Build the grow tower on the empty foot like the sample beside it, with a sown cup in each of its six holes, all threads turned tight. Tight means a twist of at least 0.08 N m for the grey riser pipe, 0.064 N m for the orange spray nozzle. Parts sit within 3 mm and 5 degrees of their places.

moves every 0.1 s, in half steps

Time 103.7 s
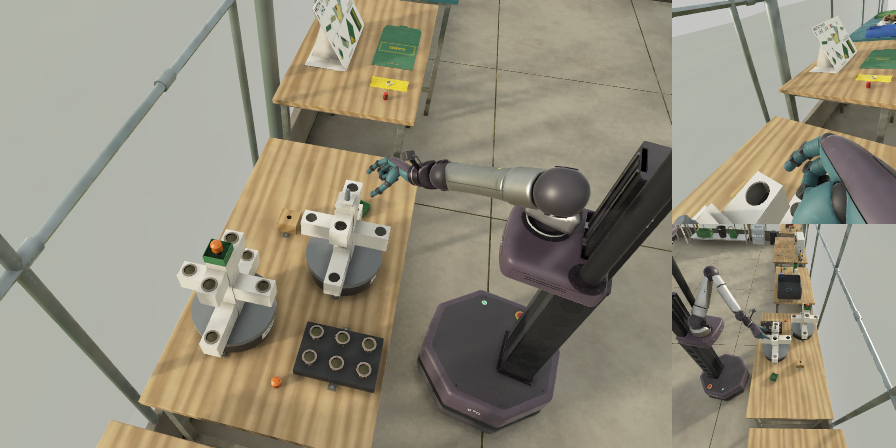C551 R532751490427568492489500599051t515502624i515592625m506544574r490540566l479539559e611667402

R514538618500446500500e358522636
R515552623500446500500e348546657
R512562626500446500500e350566679
R512576626498448501500e362586693
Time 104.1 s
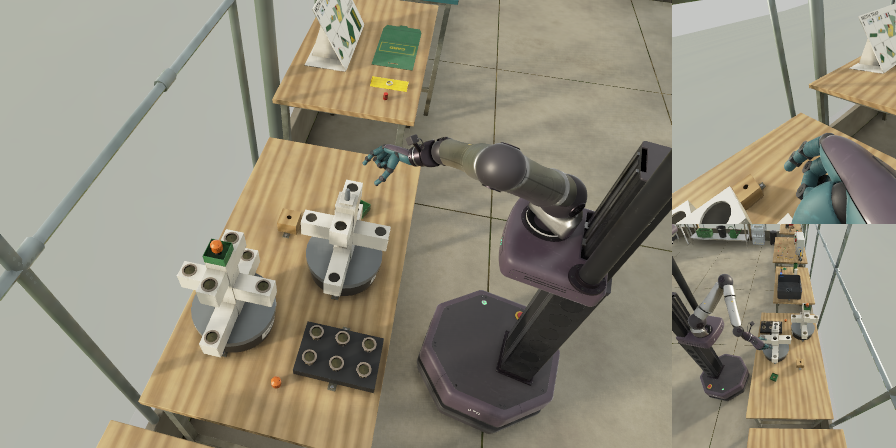C551 R533758508432568472461500592051t515502624i515592625m506544574r490540566l479539559e589672424

R512586626498450501500e383602699
R513598621498454501500e408614696
R513606614498458501500e434622689
R515616605497462502500e454624673
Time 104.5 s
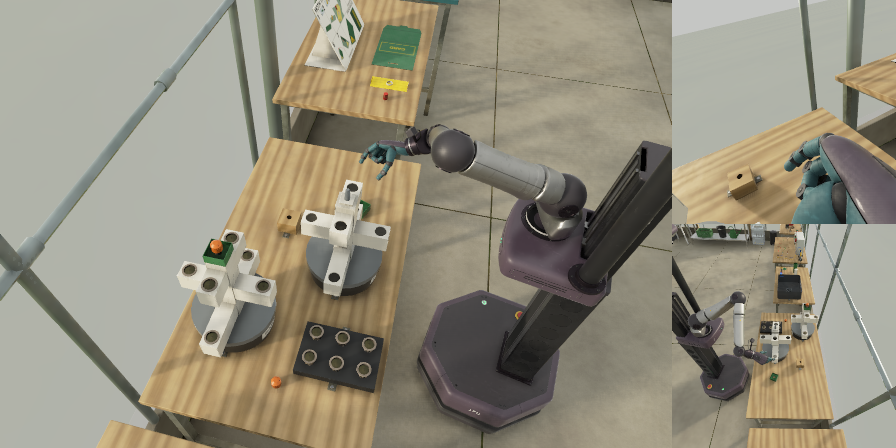C551 R534773526441568456440500580051t515502624i515592625m506544574r490540566l479539559e572688454

R514622597498468504500e475630664
R513628588498472504500e490630646
R509634578499474503500e503632630
R507638568499478503500e513630614
